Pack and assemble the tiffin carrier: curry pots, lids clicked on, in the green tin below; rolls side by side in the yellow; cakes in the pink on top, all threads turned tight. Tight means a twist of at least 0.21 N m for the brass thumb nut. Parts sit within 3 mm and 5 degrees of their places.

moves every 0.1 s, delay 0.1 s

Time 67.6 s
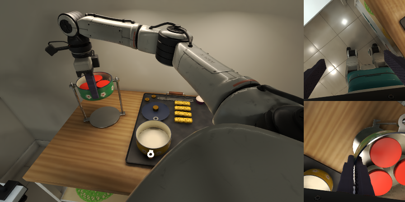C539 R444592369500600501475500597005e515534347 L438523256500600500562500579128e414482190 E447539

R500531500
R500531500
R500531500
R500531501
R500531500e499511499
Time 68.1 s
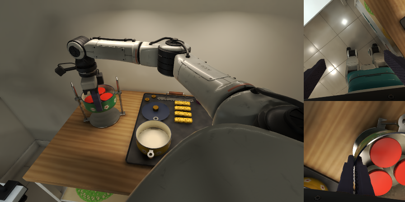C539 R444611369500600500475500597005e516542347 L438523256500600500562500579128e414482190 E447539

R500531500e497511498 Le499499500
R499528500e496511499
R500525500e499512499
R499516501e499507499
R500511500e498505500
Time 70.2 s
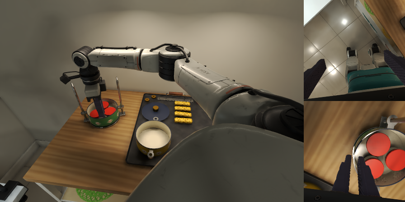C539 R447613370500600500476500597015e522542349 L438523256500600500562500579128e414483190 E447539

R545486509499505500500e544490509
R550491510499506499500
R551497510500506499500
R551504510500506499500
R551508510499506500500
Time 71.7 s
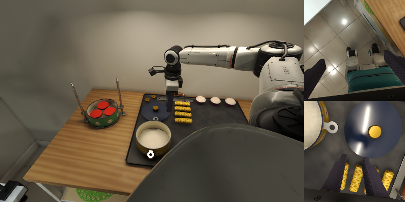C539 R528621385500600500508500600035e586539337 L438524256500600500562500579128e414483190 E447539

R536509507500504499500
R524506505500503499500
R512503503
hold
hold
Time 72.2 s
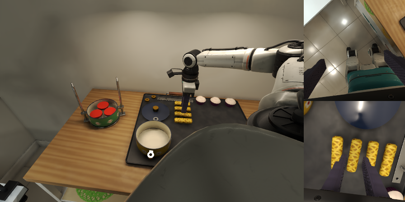C539 R542625388500600500514500599035e590537333 L438524256500600500562500579128e414483190 E447539

hold
R499503499500502500500
R499508499500504500500
R500517499500503500500
R500523499500502500500
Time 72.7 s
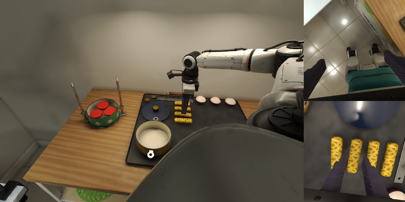C539 R542629387500600500518500598035e590538334 L438524256500600500562500579128e414483190 E447539

R500521500
R500515500
R500508500
hold
hold
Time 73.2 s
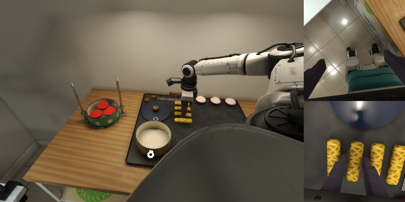C539 R542636387500600500518500598035e588539336 L438524256500600500562500579128e414483190 E447539

R500500500500500500489
hold
hold
hold
hold
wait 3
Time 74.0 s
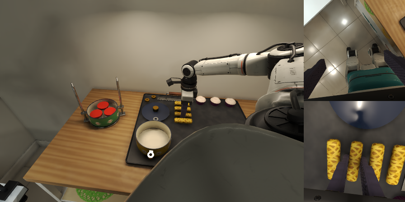C539 R542636387500600500518500598024e588539336 L438524256500600500562500579128e414483190 E447539

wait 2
R500491500
R499481500
R497474498
R492472494
R481476485501499500500
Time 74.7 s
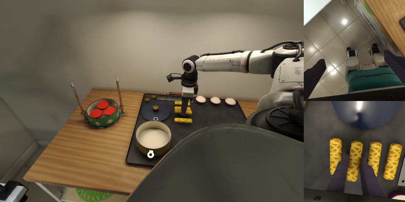C539 R541627387500600500518500598024e590537334 L438524256500600500562500579128e414483190 E447539

R471483477502499500500
R465487472502499499500
R462489471502498499500
R461491470502498500500
R461493470501499500500
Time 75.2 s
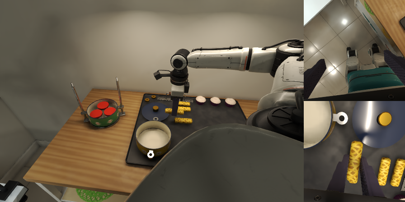C539 R524619373501600504516495599024e588538336 L438524256500600500562500579128e414483190 E447539

R462496470501499500500
R464498472502498500500
R472500478
R481501485e486501509
R490501492500500500500e492499505
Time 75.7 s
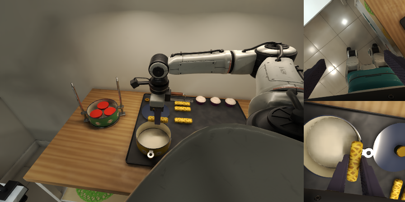C539 R506617359501600508514492599024e578541342 L438524256500600500562500579128e414483190 E447539

Re498499502
hold
hold
R501510500
R500522499
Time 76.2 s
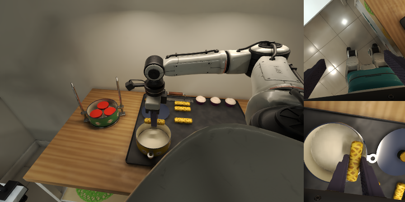C539 R504618358501600508514492599024e577541342 L438523256500600500562500579128e414483190 E447539

R500531499
R500532499
R501526499
R500517500
R500508500
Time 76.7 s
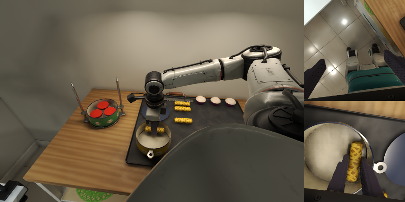C539 R504632358501600508514492599024e575543343 L438523256500600500562500579128e414483190 E447539

R500502500500500500504
hold
R500500500
hold
hold
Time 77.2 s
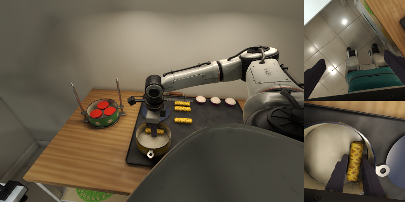C539 R504634358501600508514492599028e574544343 L438523256500600500562500579128e414483190 E447539

hold
R500490500
R500477500
R500463500
R501455500
R506462503
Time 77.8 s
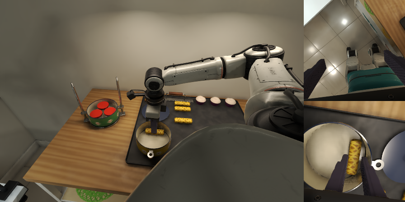C539 R504622358501600508514492599028e577541342 L438524256500600500562500579128e414483190 E447539

R512475507499499500506
R526492513498499500500
R538504520497499500500
R545512523497499500500
R546515524497498500500
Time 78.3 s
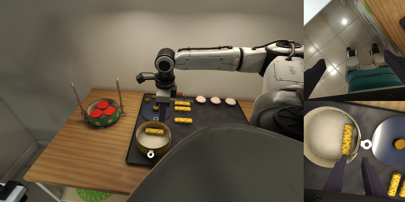C539 R517614365501600505512495599034e589538335 L438523256500600500562500579128e414483190 E447539

R545518524497498500500e520498485
R543520522498499500500e515499488
R534517517499499500500e510499492
R523512512e505499496
R511506506500500500500
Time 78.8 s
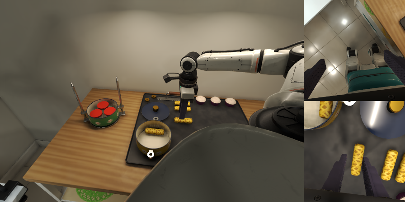C539 R539624375500600500509500600034e595537329 L438523256500600500562500579128e414483190 E447539

hold
R500500501
hold
R500501500
R499506500
R499512500
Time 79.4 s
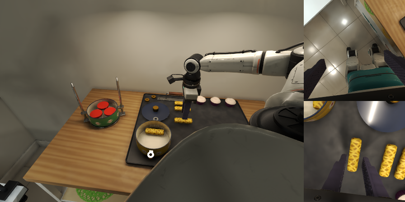C539 R541625377500600500510500600034e595537329 L438524256500600500562500579128e414483190 E447539

R500518500
R500521500
R500518500
R500513500
R500507500
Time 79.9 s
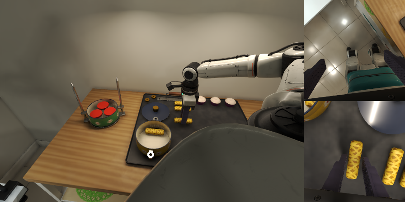C539 R541635377500600500510500600034e593537332 L438524256500600500562500579128e414483190 E447539

hold
hold
R500500500500500500489
hold
hold
hold
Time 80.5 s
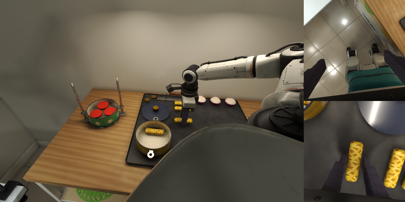C539 R540636377500600500510500600026e593537332 L438524256500600500562500579128e414483190 E447539

hold
hold
hold
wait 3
R498492498
R495483495
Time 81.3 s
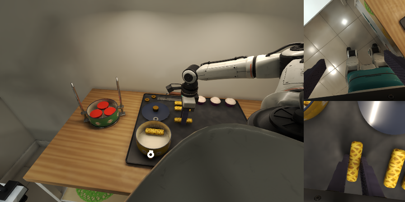C539 R540635376500600500510500600024e593537331 L438524256500600500562500579128e414483190 E447539

R487475486499500500500
R479472477498501500500
R473473472498501500500
R470476469498501500500
R467482467498501500500
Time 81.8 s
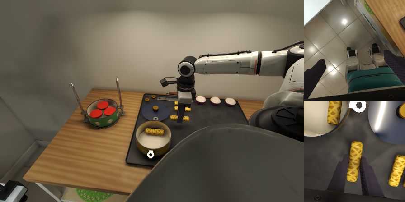C539 R530622366500600498511502599024e593537331 L438524256500600500562500579128e414483190 E447539

R466488465497501500500
R465494464497501500500
R465498463497501501500
R465500464497501501500
R468501466497501500500
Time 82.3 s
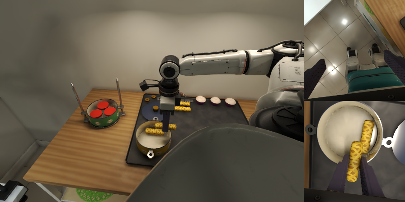C539 R511617347499600495513505599024e584539338 L438524256500600500562500579128e414483190 E447539

R475500474
R483500482
R491500491499500501500
hold
hold
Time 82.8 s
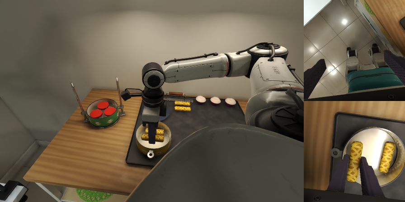C539 R501617337499600492514508599024e577541343 L438524256500600500562500579128e414483190 E447539

hold
R500510500
R500522500e496500503
R500530501
R500531501
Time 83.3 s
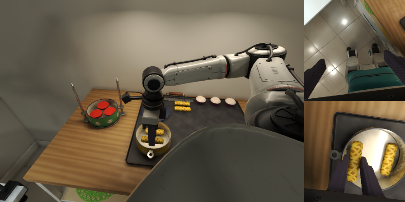C539 R501624337499600492514508599024e575542343 L438523256500600500562500579128e414483190 E447539

R501526500
R500517500
R500509500
R500503500500500500505
hold
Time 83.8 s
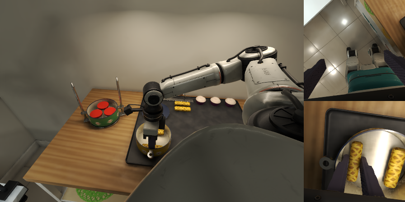C539 R501634337499600492514508599024e574543344 L438523256500600500562500579128e414483190 E447539

hold
hold
hold
hold
R500490500
R500479500
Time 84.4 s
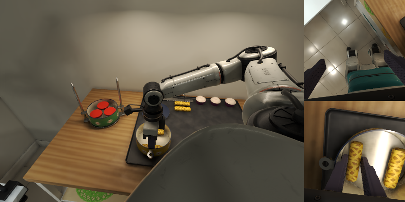C539 R501632337499600492514508599029e574543344 L438524256500600500562500579128e414483190 E447539

R500465500
R500456500500501500500
R502460503500502500500
R505471507500505499540
R511486517500512498540
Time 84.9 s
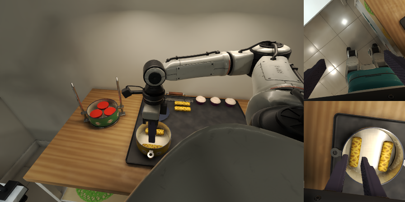C539 R502613338499600493517508598029e578540342 L438524256500600500562500579128e414483190 E447539

R519498527500520498540
R526504538501527498540
R531505546502532498540
R533506549502535498530
R533506549502536497500
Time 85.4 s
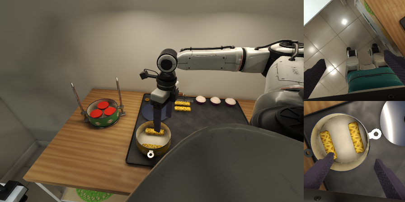C539 R517614359499600494564505576099e587538336 L438523256500600500562500579128e414483190 E447539

R533508549502535497500
R533510550502535498500
R533512549503535499500
R532514547503533499500
R529515543503530499500
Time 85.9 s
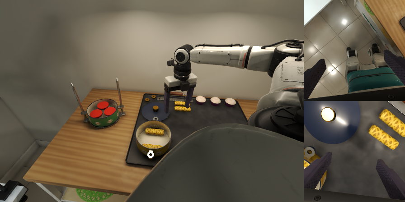C539 R535620385499600498598501521099e588538335 L438523256500600500562500579128e414483190 E447539

R524514537502526499500
R518510527502519499500
R511507517502512499500
R505503508501506499500
hold
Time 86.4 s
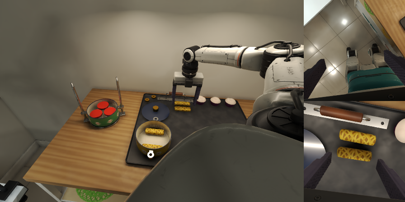C539 R544625398500600500599500488099e585539338 L438523256500600500562500579128e414483190 E447539

hold
R499500500
R500501500
R499506500
R499513500
R499519501
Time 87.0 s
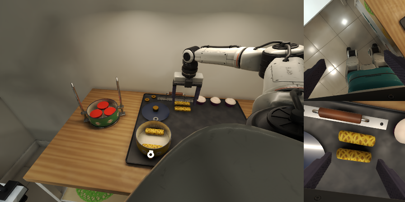C539 R543626398500600500599500489099e584540338 L438523256500600500562500579128e414483190 E447539

R499521501
R499518500
R500513500
R501507500
hold
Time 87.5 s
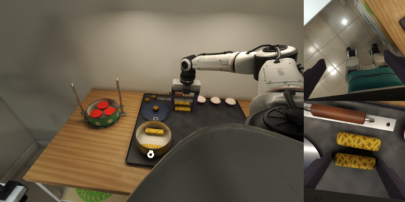C539 R543636399500600500599500489099e582542340 L438524256500600500562500579128e414483190 E447539

hold
R499500500500500501486
hold
hold
hold
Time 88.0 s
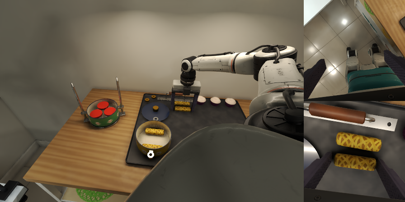C539 R543636398499600500599501489087e582541340 L438523256500600500562500579128e414483190 E447539

R501500500500500500497
hold
R500500500
hold
hold
R498494499
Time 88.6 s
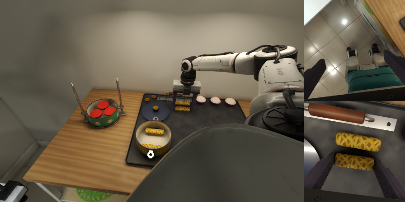C539 R543636398499600500599500489084e582541340 L438524256500600500562500579128e414483190 E447539

R498493498
hold
hold
R497494497
R494488491
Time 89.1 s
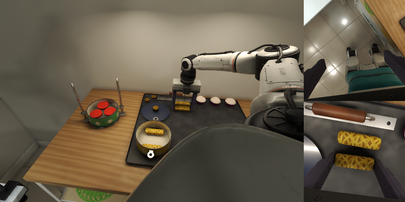C539 R542633397499600500599501489084e583541339 L438523256500600500562500579128e414483190 E447539

R486485481
R479484471
R474482466
R473482463
R472484463500501500500
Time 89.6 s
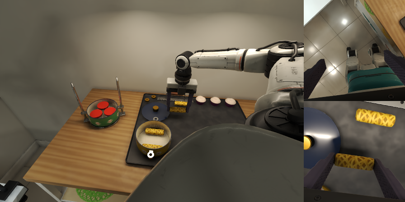C539 R531624382500600501599500489084e588538336 L438524256500600500562500579128e414483190 E447539

R473486462
R472488461
R471490461
R471494461
R471497460499501500500
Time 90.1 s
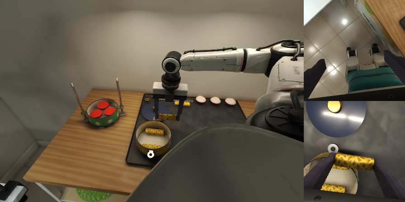C539 R515618361500600501599500488084e586538337 L438524256500600500562500579128e414483190 E447539

R471499461
R473500463
R479500471
R486500481
R493500491
